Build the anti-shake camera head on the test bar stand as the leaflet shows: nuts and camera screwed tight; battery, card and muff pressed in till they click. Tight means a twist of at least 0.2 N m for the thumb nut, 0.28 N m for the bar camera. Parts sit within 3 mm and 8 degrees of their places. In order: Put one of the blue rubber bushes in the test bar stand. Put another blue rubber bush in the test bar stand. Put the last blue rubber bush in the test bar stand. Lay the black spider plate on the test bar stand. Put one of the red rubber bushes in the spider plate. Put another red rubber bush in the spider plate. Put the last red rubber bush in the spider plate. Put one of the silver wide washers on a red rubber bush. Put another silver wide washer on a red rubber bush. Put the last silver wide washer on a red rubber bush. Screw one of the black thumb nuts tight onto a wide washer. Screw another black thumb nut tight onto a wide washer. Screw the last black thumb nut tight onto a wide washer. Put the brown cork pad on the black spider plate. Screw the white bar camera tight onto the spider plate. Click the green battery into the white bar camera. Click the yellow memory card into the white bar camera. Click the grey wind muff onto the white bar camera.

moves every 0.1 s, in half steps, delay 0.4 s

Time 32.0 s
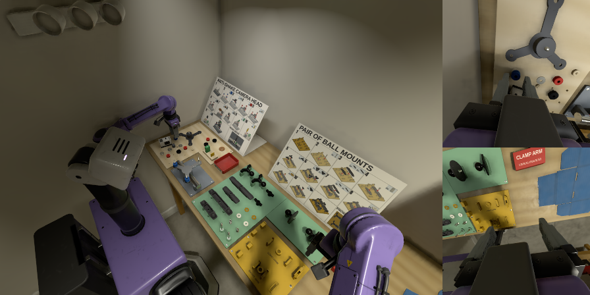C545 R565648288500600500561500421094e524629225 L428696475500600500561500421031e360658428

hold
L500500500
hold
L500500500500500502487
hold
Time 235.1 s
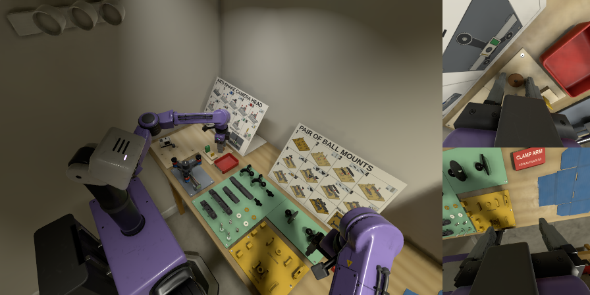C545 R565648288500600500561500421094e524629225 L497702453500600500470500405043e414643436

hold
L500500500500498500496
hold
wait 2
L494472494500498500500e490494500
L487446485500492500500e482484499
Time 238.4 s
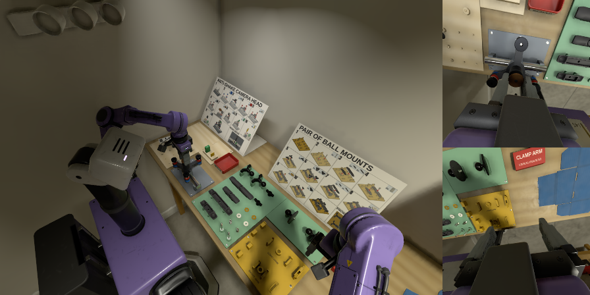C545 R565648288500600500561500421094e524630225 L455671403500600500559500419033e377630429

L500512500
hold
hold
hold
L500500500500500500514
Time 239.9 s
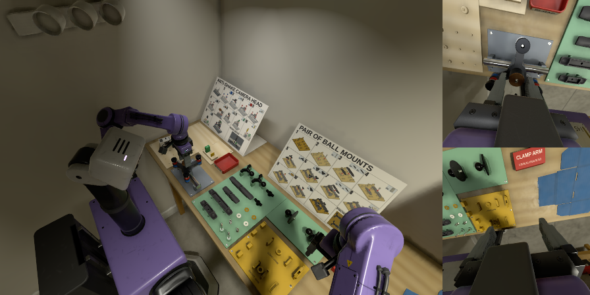C545 R565648288500600500561500421094e524630225 L455672404500600500559500420043e376630429

L451514574500452502500
L453518572500452502500
L453520572500450502500
L453522574500450502500
L451522574502452502500
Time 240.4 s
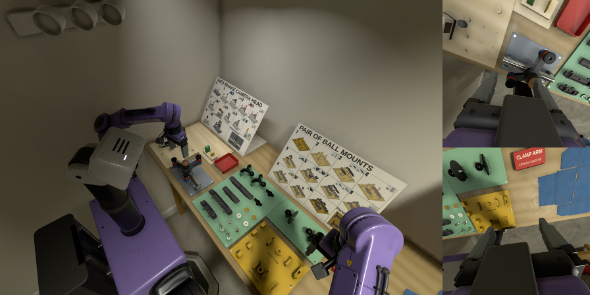C545 R565648288500600500561500421094e524630225 L446669418501600500581499442078e366643430

L451522574502452502500
Re500500500 L451522574502452500500e477548487
L451520574500450500500e475538485
L449522574500450502500e475526483
L448522576502450502500e475518483
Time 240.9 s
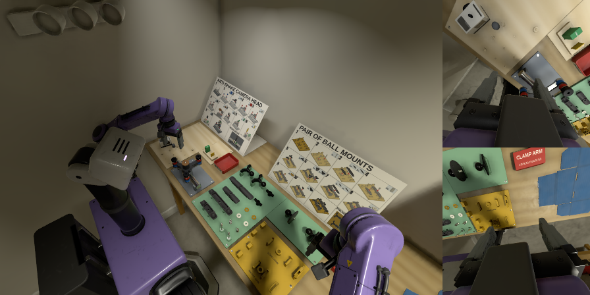C545 R565648288500600500561500421094e524630225 L435673433500600499597500474078e360657428

L451522574502452502500e479510485
L451522574502452502500e481508485
L451520572502452502500e483504487
L457526564502458500500e485504487
L468536547500468500500e487508487
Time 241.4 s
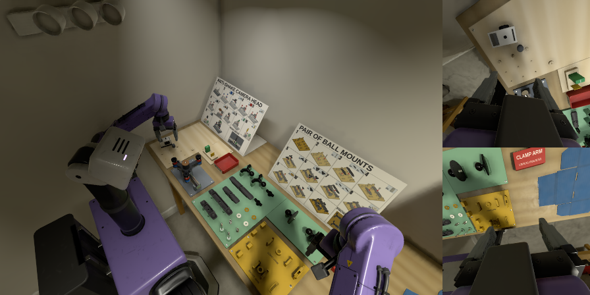C545 R565648288500600500561500421094e524629225 L425677449500600499600500510078e355663425

L481536529502480500500e488508489
L491524514e492502494
Le496500496
hold
hold
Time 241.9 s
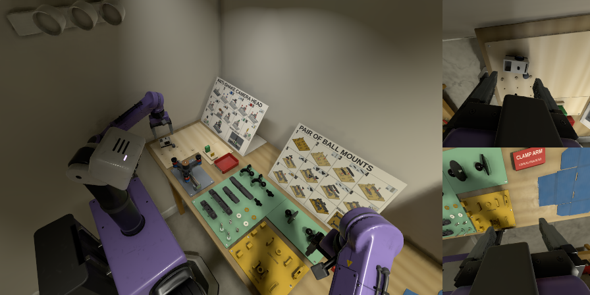C545 R565648288500600500561500421094e524630225 L417682462500600499592500538078e352664422

hold
hold
hold
hold
hold
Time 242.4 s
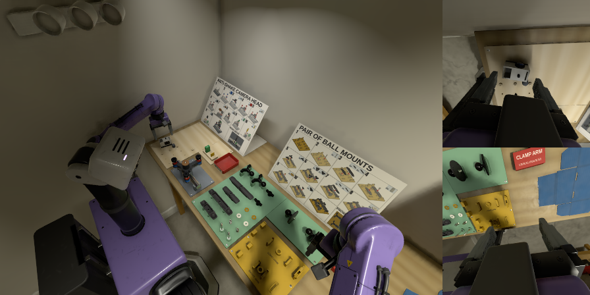C545 R565648288500600500561500421094e524629225 L416685464500600500591500542078e351664421

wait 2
L498518500
L498536500
L498550498498500500500
L498550500
L500542500
L500532500
L500518498
hold
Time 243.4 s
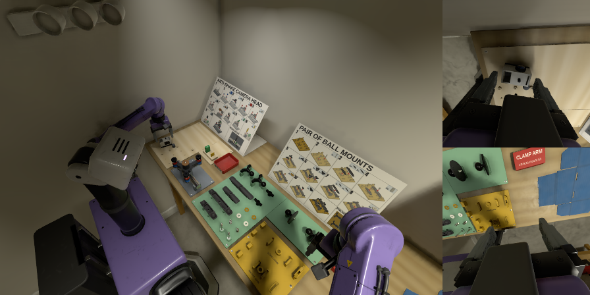C545 R565648288500600500561500421094e524629225 L415691463500600500591500542078e350666420

L500502500
hold
hold
L500500500500500500479
hold
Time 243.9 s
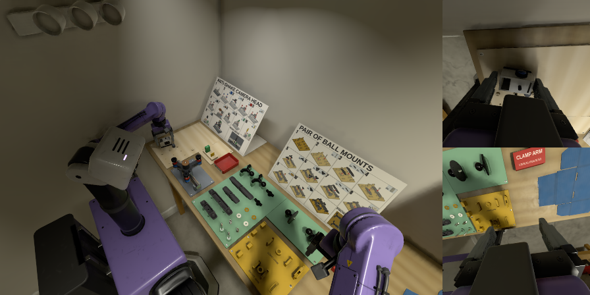C545 R565648288500600500561500421094e524629225 L415696463500600500591500542078e349668419

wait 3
L500500500500500500492
hold
hold
L502470496500506500500
L504444494500512500500
L509440488502524500500
L513456481500536500500
L515474477500546500500
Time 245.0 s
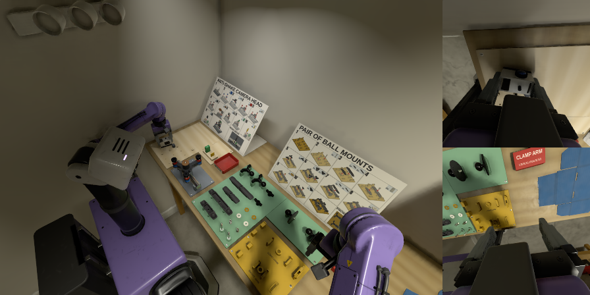C545 R565648288500600500561500421094e524630225 L415696463500600499591500542064e349667419

L515482477500550500500
L515486477500550500500
L515486477500548500500
L517484475500548500500
L517484475500548500500
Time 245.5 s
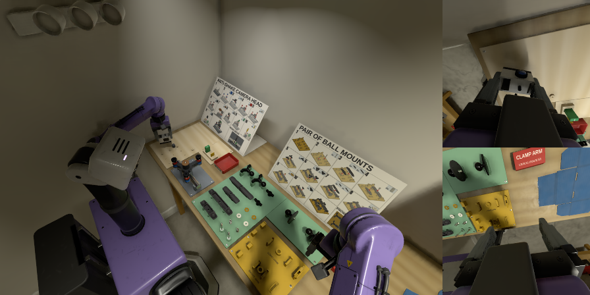C545 R565648288500600500561500421094e524629225 L417687461500600500597500524064e351665421

L517484475500550500500
L515486475500550500500
L515486477500550500500
L515486477498548500500
L517486477498548500500
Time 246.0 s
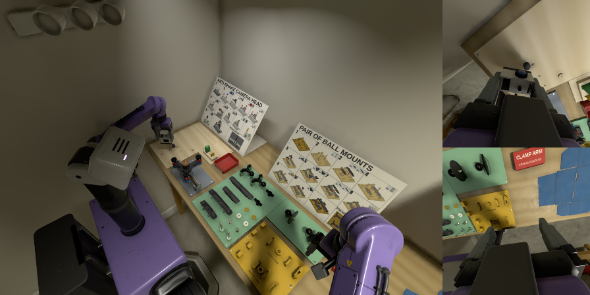C545 R565648288500600500561500421094e524629225 L421684455500600500599500487064e352664422

L517486477500548500500
L517486475500548500500
L515486475500548500500
L515484475500550500500
L515484477500550500500
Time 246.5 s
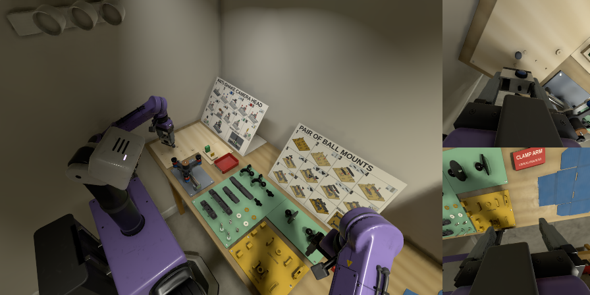C545 R565648288500600500561500421094e524629225 L424681450500600500586500448064e354662424

L517486477500550500500
L517486475500548500500
L517486475500548500500
L515484475500548500500
L515486477500550500500
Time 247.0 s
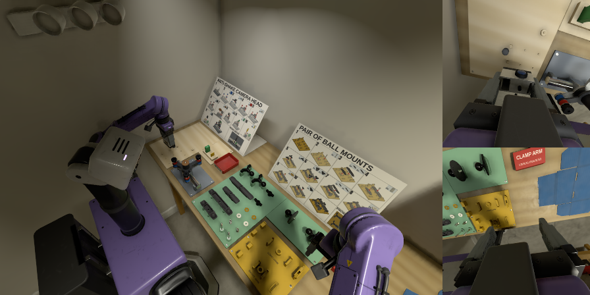C545 R565648288500600500561500421094e524629225 L428678445500600500561500421064e356661425

L515486477500550500500
L517486477500548500500
L517486477500548500500
L517484475500548500500
L515486475500550500500
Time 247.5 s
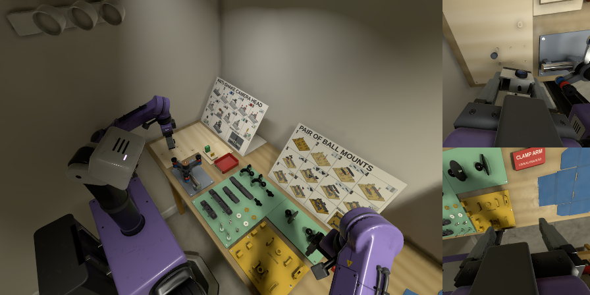C545 R565648288500600500561500421094e524629225 L431675439500600500528500404064e358658427

L515484475500550500500
L515486477498550500500
L515486477498548500500
L517486477500548500500
L517484475500548500500
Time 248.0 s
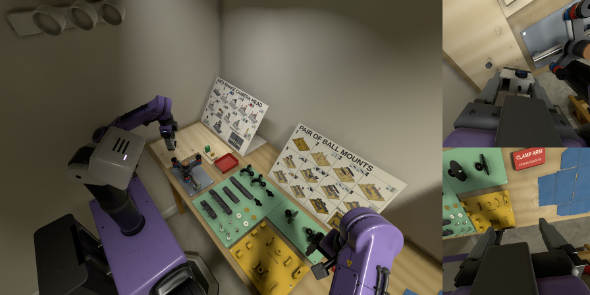C545 R565648288500600500561500421094e524629225 L435672435500600500495500400064e360656428

L515484475500548500500
L515486475500548500500
L515488477500550498500
L517490477500550498500
L517492477500550500500
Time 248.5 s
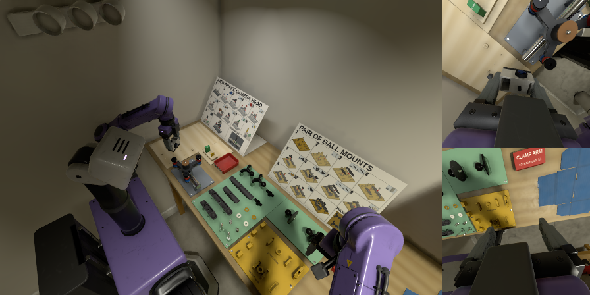C545 R565648288500600500561500421094e524629225 L438668429500600500456500410064e364651430

L517494475500548500500
L515494475500548500500
L515494475500548500500
L515494477500550500500
L515496477500550500500
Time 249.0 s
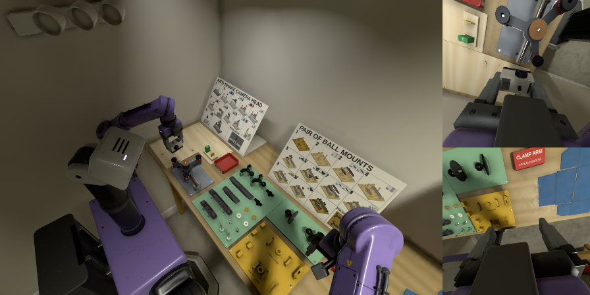C545 R565648288500600500561500421094e524629225 L441666424500600500429500430064e367649431

L517496477500548500500
L517496477500548500500
L517494477500548500500
L515494475498550500500
L515496475498550500500
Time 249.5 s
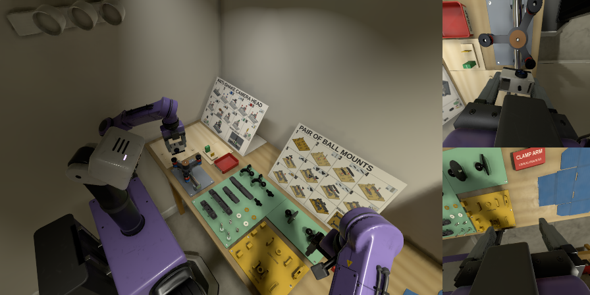C545 R565648288500600500561500421094e524629225 L445665418500600500407500464064e371646433

L515496475500550498500
L515496477500548498500
L515496477500548500500
L515496477500548500500e528498507
L517496475500548500500
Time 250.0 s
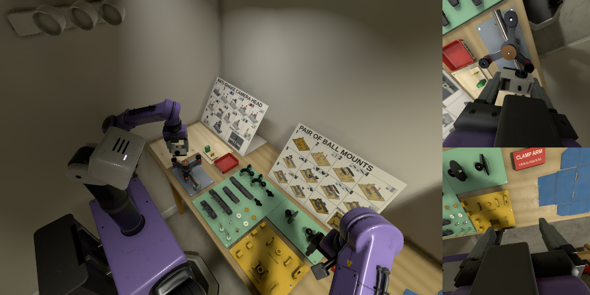C545 R565648288500600500561500421094e524629225 L449664413500600500400500500064e376643434

L517496475500548500500
L517496475500550500500
L515498477500548500500
L513504481500540500500
L509512486498530500500
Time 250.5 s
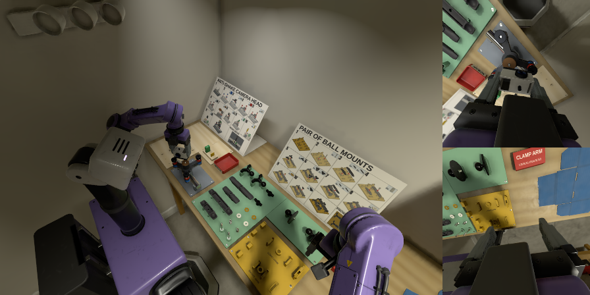C545 R565648288500600500561500421094e524630225 L452664408500600500405500532064e380643435

L504512492
hold
L500502498500502498500
hold
hold
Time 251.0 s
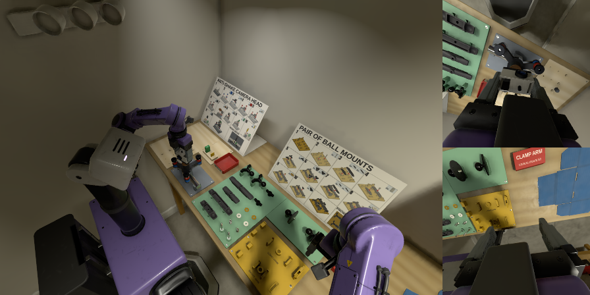C545 R565648288500600500561500421094e523630225 L455664404500600500422500562064e385643436

hold
hold
hold
hold
hold
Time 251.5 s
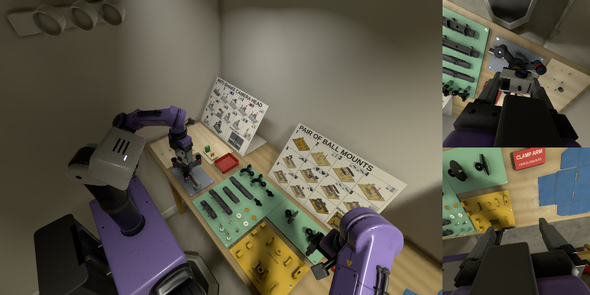C545 R565648288500600500561500421094e523630225 L455665403501600500423501564064e385643436

L500502500
L500506502
L500510502
L500512502
L500510502
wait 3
L500502500502546500500
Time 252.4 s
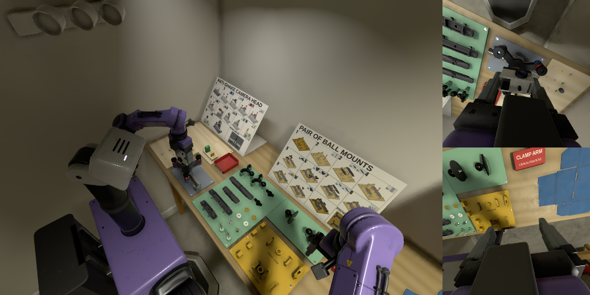C545 R565648288500600500561500421094e523630225 L455667404500600500423501563064e385644437

L500502500502592500500e516520507
L500502500502628500500
L500502500502636500500
L500502500502640500500e508512504
L500502500502640500500e502500500
L500502500502640500500e500498500
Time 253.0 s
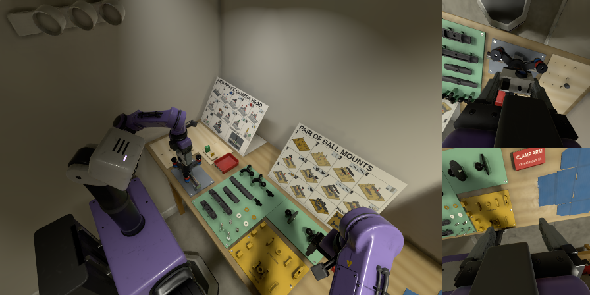C545 R565648288500600500561500421094e524630225 L455667403500600500446500584064e386647437

L500502500502640500500e504502500
L500502498502638500500e502504502
L500502498500628500500
L500502498500588498500
L500502498500546498500
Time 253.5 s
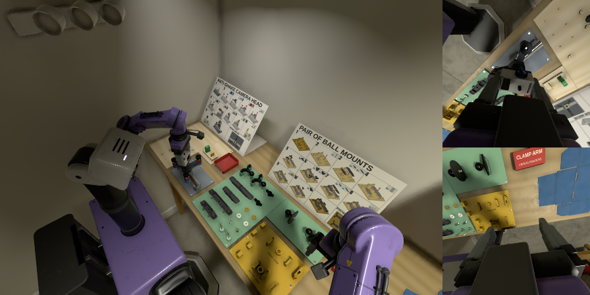C545 R565648288500600500561500421094e524630225 L455667403500600500545500589064e387648438

hold
hold
hold
L500500500500500500500
hold
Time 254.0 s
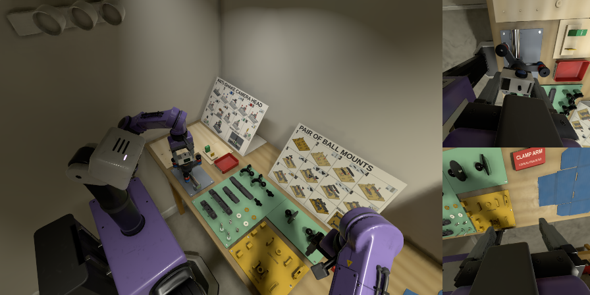C545 R565648288500600500561500421094e524630225 L455667403500600500592500539064e388649438

hold
hold
L500500500500500500518
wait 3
L500500500500496500500
L500500500500462498500
